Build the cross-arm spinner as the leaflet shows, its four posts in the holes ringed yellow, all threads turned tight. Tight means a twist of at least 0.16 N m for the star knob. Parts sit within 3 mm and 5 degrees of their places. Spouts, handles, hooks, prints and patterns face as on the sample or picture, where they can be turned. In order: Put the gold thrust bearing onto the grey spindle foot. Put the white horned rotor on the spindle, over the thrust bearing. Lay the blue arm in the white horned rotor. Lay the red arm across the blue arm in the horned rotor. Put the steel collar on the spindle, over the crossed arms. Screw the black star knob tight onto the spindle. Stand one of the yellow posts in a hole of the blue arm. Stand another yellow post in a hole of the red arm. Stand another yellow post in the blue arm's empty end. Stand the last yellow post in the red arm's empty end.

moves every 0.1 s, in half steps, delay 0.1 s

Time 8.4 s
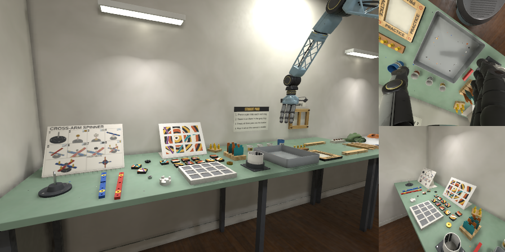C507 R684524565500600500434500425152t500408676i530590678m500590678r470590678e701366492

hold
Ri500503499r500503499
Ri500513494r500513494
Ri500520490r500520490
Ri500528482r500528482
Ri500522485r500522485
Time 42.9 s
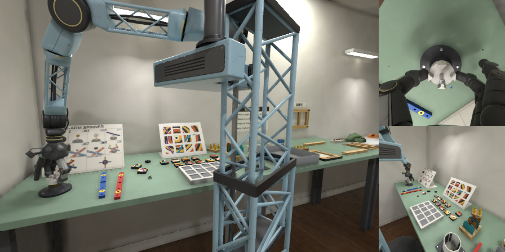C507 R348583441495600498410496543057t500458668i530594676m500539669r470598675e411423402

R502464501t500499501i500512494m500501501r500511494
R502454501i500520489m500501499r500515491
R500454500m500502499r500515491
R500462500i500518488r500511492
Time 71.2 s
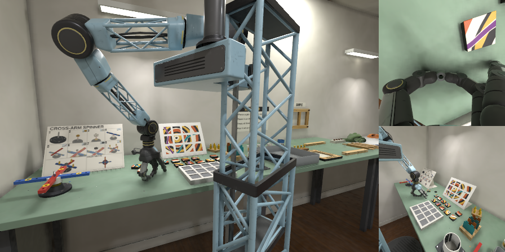C507 R449595474501600504533496594014t500478657i530611668m500515659r470609669e410441403

R493450499497496500500i500496502r500492505
R475458493498490499500i500496503r500492505
R449466484500482500500i500494503
R418470472500472500500e511454453
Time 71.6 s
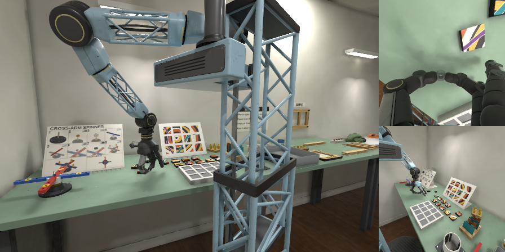C507 R446585473501600503528497596014t500478657i530606671m500515659r470600674e410432401

R394474464500460500500i500502499r500499500e514458445
R375474459500454500500e517456442
R369472457500452500500e518460448
R367470456500452500500r500498500e518466451
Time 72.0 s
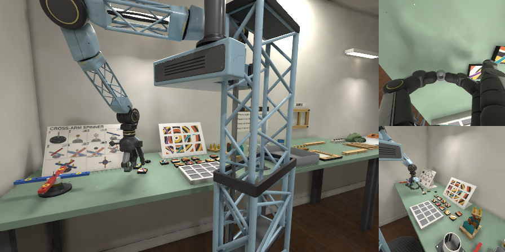C507 R423580465500600503500497600014t500478657i530604673m500515659r470598675e413423391

R367466456502452501500e518474453
R369468457502452501500r500497501e517480455
R369468457500452503500e514490463
R369466457500452503500e510498470
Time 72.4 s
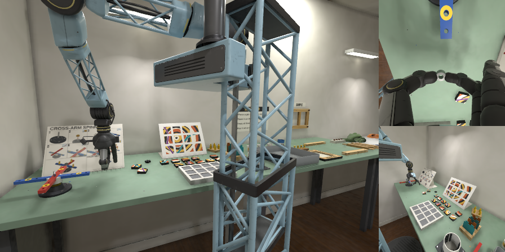C507 R396573456499600503466497594014t500478657i530606672m500515659r470595676e416417381

R369466457499452502500e508502476
R369466457502452501500e505508484
R369466457502452501500e502510491
R379466460500456503500e498510499
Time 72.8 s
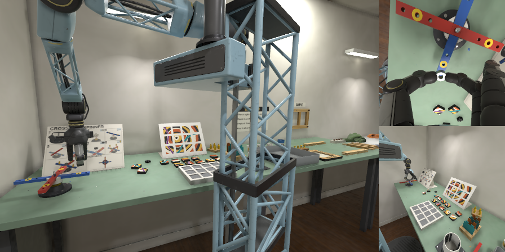C507 R369566447498600503436496577014t500478657i530606672m500515659r470595676e418418376

R397472466499462502500e495514506
R423488476499470502500e495520506
R451508485499480502500
R476528492
